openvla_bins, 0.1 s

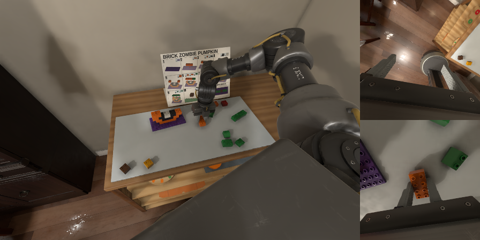R 117 1 768, 0 64 77, 97 -19 16, 31. L -573 76 255, 0 64 77, 87 -38 32, 110. Base. Head -30 50. Camera 619, 0 -64 -77

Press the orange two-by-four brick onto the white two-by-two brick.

124 121 120 128 135 136 0 128 128 128 128 128 128 255 128 128 128 128 128
